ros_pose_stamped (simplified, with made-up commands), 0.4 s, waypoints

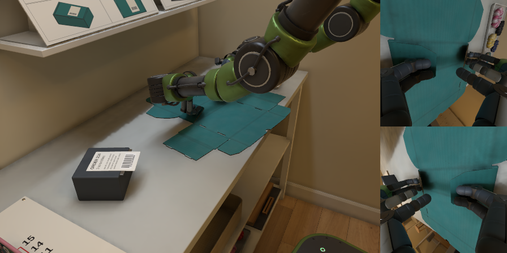R 616 -51 828, 12 63 -76, 1 -77 -64, 41, tips 0 -31 130, 12 30 131, -12 25 131. L 616 36 828, 12 -64 -76, -2 -77 64, 41, tips 0 31 129, 12 -30 131, -12 -25 131. Base. Camera -5 747 1289, 59 -62 -51, -74 -67 -4
right_pose: {position: {x: 0.6158, y: -0.0507, z: 0.8280}, orientation: {x: -0.939, y: 0.015, z: -0.058, w: 0.338}}
right_gripper: {position: 0.0409}
right_thumb: {thumb_x: 0.0000, thumb_y: -0.0306, thumb_z: 0.1297}
right_index: {index_x: 0.0115, index_y: 0.0296, index_z: 0.1306}
right_middle: {middle_x: -0.0115, middle_y: 0.0252, middle_z: 0.1306}
left_pose: {position: {x: 0.6163, y: 0.0361, z: 0.8282}, orientation: {x: 0.938, y: 0.013, z: 0.058, w: 0.341}}
left_gripper: {position: 0.0410}
left_thumb: {thumb_x: 0.0000, thumb_y: 0.0306, thumb_z: 0.1292}
left_index: {index_x: 0.0115, index_y: -0.0296, index_z: 0.1307}
left_middle: {middle_x: -0.0115, middle_y: -0.0255, middle_z: 0.1306}
base: {forward: 0.0000, left: 0.0000, turn_left: 0.000}

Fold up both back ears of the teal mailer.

right_pose: {position: {x: 0.6158, y: -0.0444, z: 0.8254}, orientation: {x: -0.944, y: 0.017, z: -0.061, w: 0.323}}
right_gripper: {position: 0.0435}
right_thumb: {thumb_x: 0.0000, thumb_y: -0.0306, thumb_z: 0.1299}
right_index: {index_x: 0.0115, index_y: 0.0293, index_z: 0.1305}
right_middle: {middle_x: -0.0115, middle_y: 0.0313, middle_z: 0.1315}
left_pose: {position: {x: 0.6157, y: 0.0301, z: 0.8255}, orientation: {x: 0.944, y: 0.017, z: 0.060, w: 0.324}}
left_gripper: {position: 0.0439}
left_thumb: {thumb_x: 0.0000, thumb_y: 0.0315, thumb_z: 0.1291}
left_index: {index_x: 0.0115, index_y: -0.0295, index_z: 0.1302}
left_middle: {middle_x: -0.0115, middle_y: -0.0312, middle_z: 0.1317}
